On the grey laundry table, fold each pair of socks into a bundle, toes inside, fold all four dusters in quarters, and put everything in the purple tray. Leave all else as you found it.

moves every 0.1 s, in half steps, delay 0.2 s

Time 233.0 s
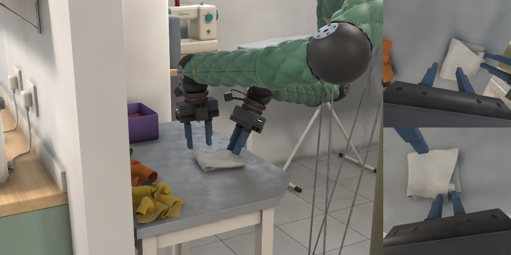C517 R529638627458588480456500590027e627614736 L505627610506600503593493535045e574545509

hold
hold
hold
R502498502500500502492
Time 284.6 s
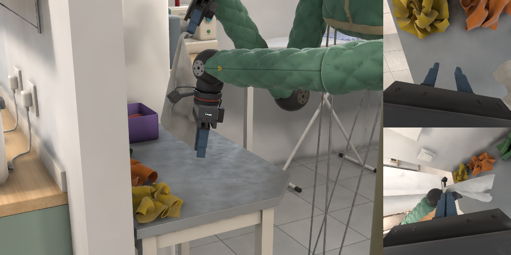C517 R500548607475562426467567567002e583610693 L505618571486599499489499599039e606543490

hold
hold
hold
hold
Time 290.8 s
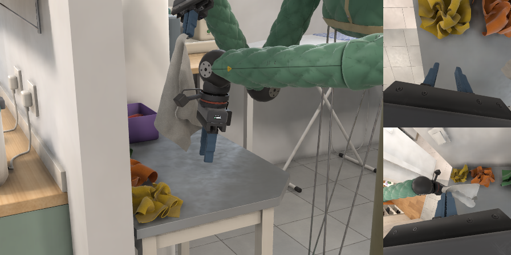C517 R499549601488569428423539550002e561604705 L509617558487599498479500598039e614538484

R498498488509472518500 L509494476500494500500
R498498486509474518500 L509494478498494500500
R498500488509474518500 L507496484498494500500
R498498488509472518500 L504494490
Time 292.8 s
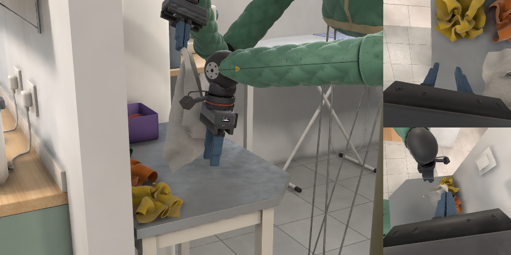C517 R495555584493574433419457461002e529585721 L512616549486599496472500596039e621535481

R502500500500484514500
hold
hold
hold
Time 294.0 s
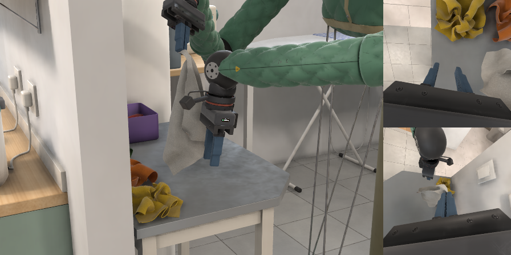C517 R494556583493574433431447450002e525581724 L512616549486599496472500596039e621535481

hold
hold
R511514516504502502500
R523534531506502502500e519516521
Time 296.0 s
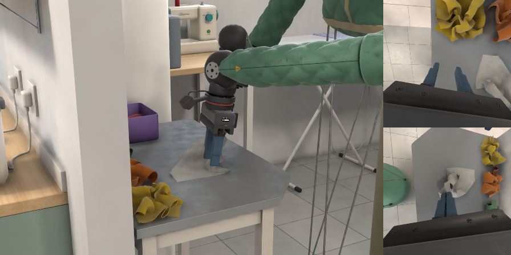C517 R526608627488588453426461445002e558592770 L512616549486599496472500596039e621535481

R538552551510504498500
R532546547510504498500
R527538539510502498500
R521528531510502498500
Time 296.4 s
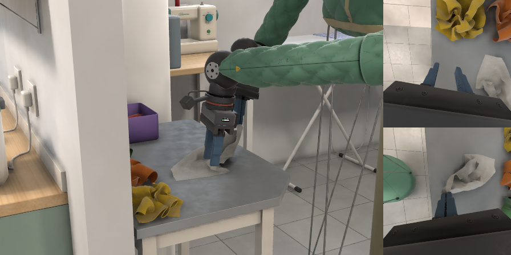C517 R534621638488591460424466444002e567590781 L512616549486599496472500596039e621535481

R513514518
R506504506504500500500
hold
R502498500500500500500
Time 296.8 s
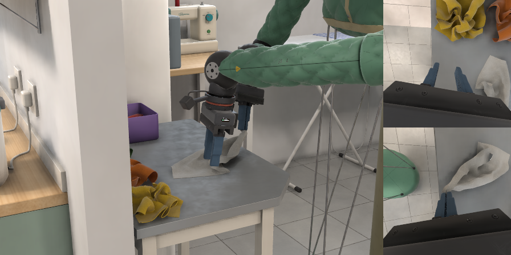C517 R538626644488593465423469444002e571589785 L512616549486599496472500596039e621535481

R502498502
L502496508500496498500
L501496524500488498500
L499496540502482498500
L498498550502480496500
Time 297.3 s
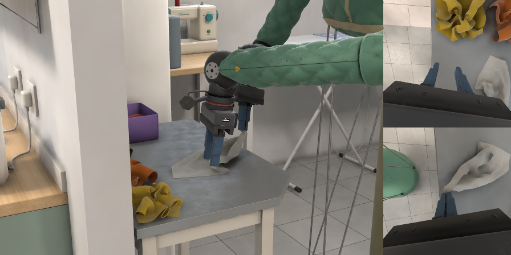C517 R538626643488593466423469443002e571590785 L512616550487599496471500596039e620535481

L498498556502480496503e459524523
L500498562500480496500
L500496566500480496500
L500496568502480496500
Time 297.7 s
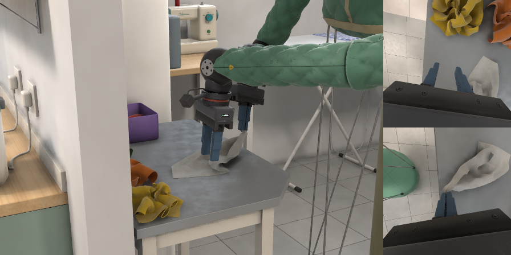C517 R538626643488593466423469443002e571590785 L511616559490599496458499591039e615540485

L500496566502480498500
L502496562502480498500
L502498562502480496500
L502500560502480498503
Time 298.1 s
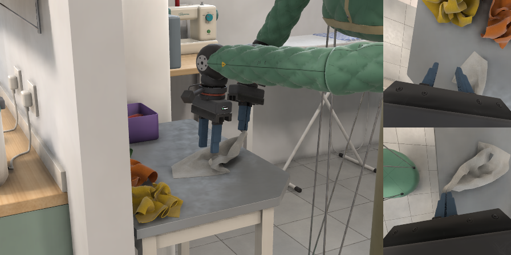C517 R538626643488593466423469443002e571590785 L511616573493600496445500583042e608547491

L504504560500480498500e467528535
L506506562500482498500
L508508562502482498500
L508510558502482498500
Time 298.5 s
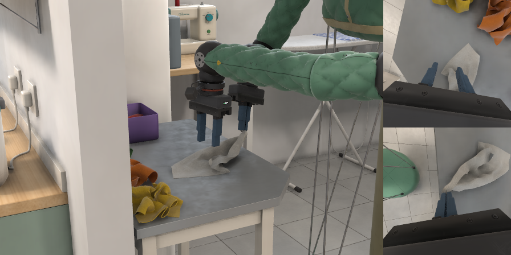C517 R538626643488593466423469443002e571590785 L511616586495600496433500574045e601553498

L506508550502482500500
L505506540502482500500
L505504528502484498500
hold
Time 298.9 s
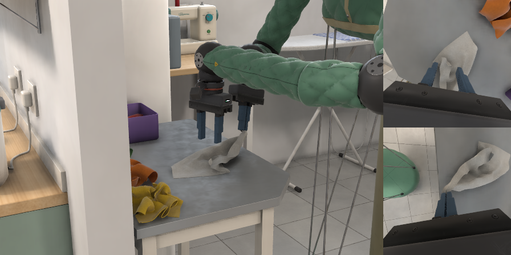C517 R538626644488593466423469443002e571590785 L512619598497600497423500564045e597560505

hold
hold
L502496500
hold
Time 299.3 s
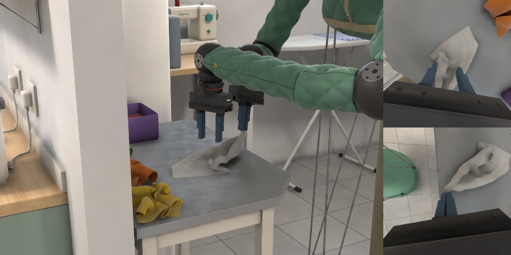C517 R538626644488593466423469443002e571590785 L512619602498600498419500558045e596563508

hold
L502498498
hold
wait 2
L502500502500486502497
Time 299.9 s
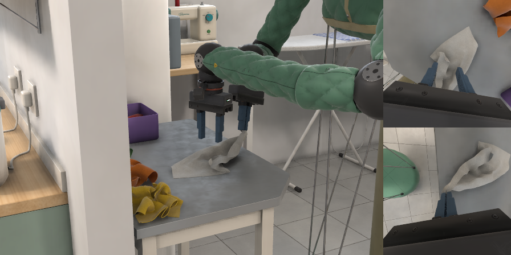C517 R538626644488593466423469443002e571590785 L512619601498600498419500559045e597563508

L502504502502472502495e504512508
L504506502502468502500
L502508500502468502494
L502510502502468502500
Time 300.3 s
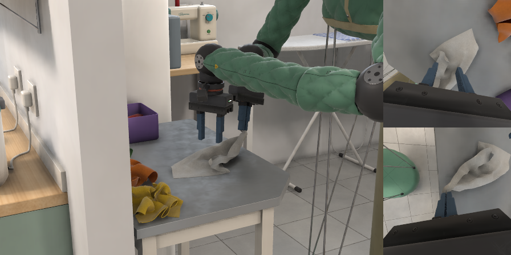C517 R538626644488593466423469443002e571590785 L512620601498600498412499547040e597564509

L502508502502470502500
L504510504500468502500
L502512504500468502497
L502512504502468502500e508518514
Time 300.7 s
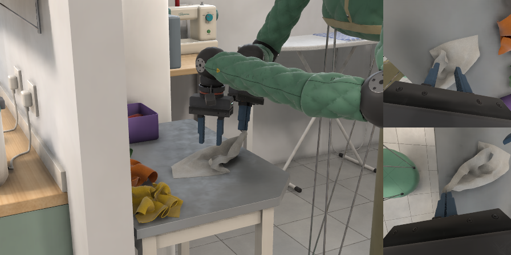C517 R538626644488593466423469443002e571590785 L513623602497600499403497526037e601568511

L502512502502468502500e510516512
L502512500502468502500e510518514
L502514502502468502496e512520514
L504516502502468502500
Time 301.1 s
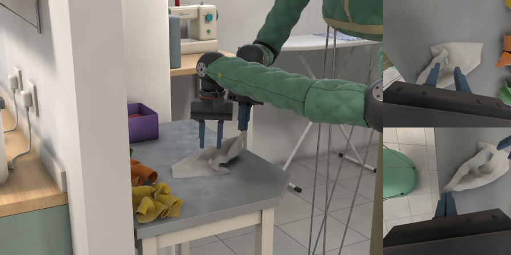C517 R538626644488593466423469443002e571590785 L513626602496600499400496501034e603572513

L502514500502472502500
L504520500500484502500
L502524502
L502528502500498500500
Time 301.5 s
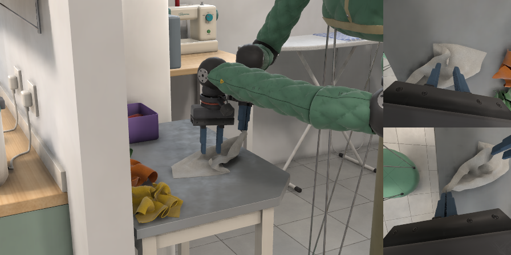C517 R538626644488593466423469443002e571590785 L513629602495600499402495481030e607577516

L502528502
L502524500
L502516500
L502508500
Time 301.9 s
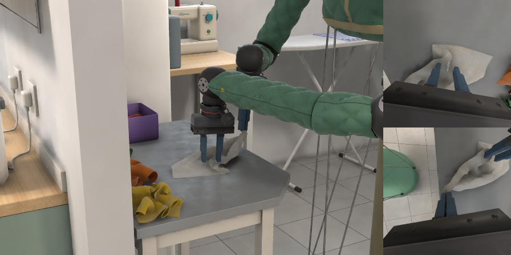C517 R538626644488593466423469443002e571590785 L513636603495600499403495478030e608579518

L502500500
hold
L502498500500500500492
L502498500
hold
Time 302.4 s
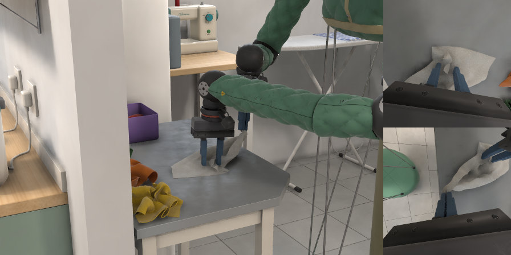C517 R538626644488593466423469443002e571590785 L513638603495600499403495478030e609580519

hold
L502496500500500502492
hold
L502498500
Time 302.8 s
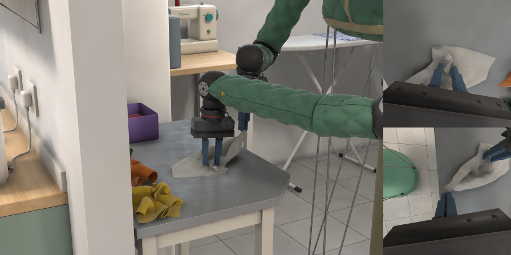C517 R538626644488593466423469443002e571590785 L513638603495600499403495478022e609580519

hold
L502498500500500500493
hold
L502498500500500500504
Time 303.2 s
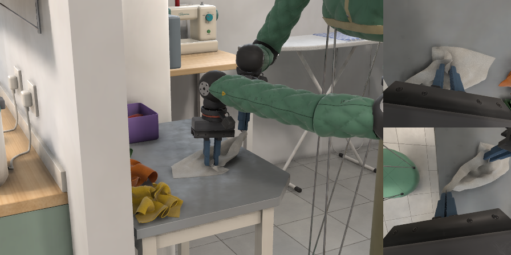C517 R538626644488593466423469443002e571590785 L513638603495600499403494478006e609580518

hold
L502498500500500500495
hold
hold
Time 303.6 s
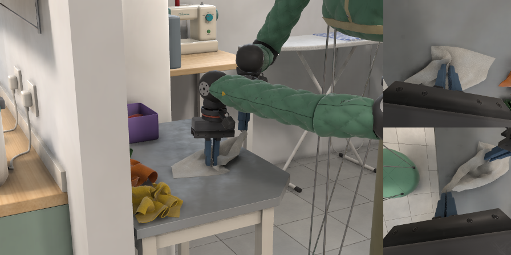C517 R538626644488593466423469443002e571590785 L513638603495600499403495478008e609580518

hold
hold
hold
hold
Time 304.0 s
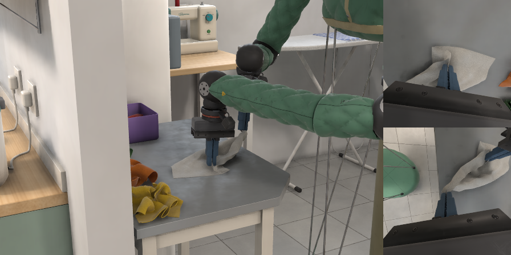C517 R538626644488593466423469443002e571590785 L513638603495600499403495478002e609580518

hold
R502496500500502500500 L500494500500502500500
R502492498498510496500 L496486500498510500500e480488495
R500486496496518492500 L492476498496516500500
R498482496496522490500 L488468496496520498500
R498478494496524492500 L486464496496520498500
R498476492496526492500 L484460493496520498500
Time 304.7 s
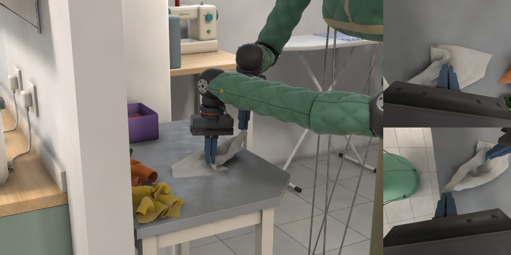C517 R538625643488593465419471449002e572591784 L512636602495600498401494485002e607578517

R498474492496526490500 L484458493496520500500
R498474492496524490500 L482454493496522500500
R496472490496524490500e515520469 L482456495496522498500e464472491
R496472490496524492500 L482458495496520498500
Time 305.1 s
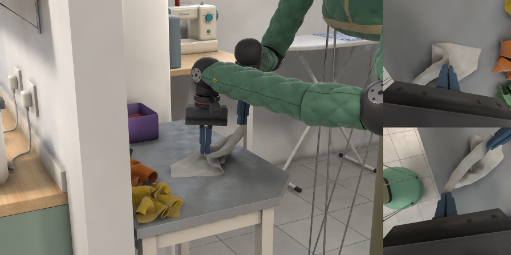C517 R537620642489593465409476466002e576594780 L508628601495600496400495500002e601573515

R498472490496524492500 L482458495496520500500
R498472490494526492500 L482460495496522502500
R498470490492530492500 L482460495496524502500
R496468488490532492500 L482460497496526502500
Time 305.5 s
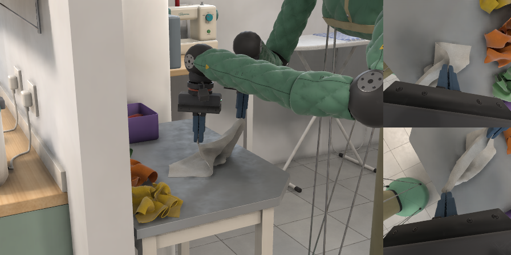C517 R536615639489593464403482484002e579598775 L504619600495600494401496515002e595568514

R496468486490530494500 L480458497494528504500
R494466486492530494500 L480458497494526504500
R495464484492530494500 L478458497496526504500e468468491
R495462482490530494500 L478458499496526504500
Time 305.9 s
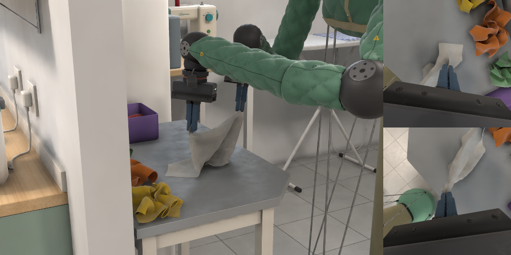C517 R535609637486591461401487507002e585602768 L500611599492599491406495534002e590563512

R495464484490530494500 L478456497494526504500
R495462484490530492500 L478456499494526504500
R497460484490530492500 L478458499494526504500
R497462482492530494500 L478458501494526504500
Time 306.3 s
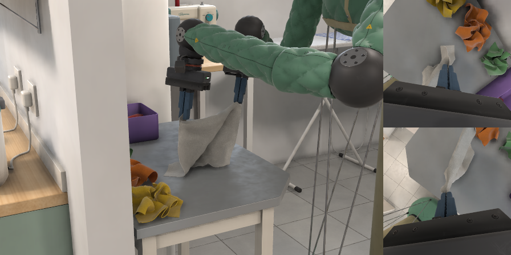C517 R533601633481589458405494529002e590607759 L495602598487599490415494552002e584556510

R495464484492530494500 L478460501496526504500
R495464484490530494500e522516435 L478460501496526504500
R495464484490530494500 L478462499494526504500
R497464484492530494500 L480464499494526504500
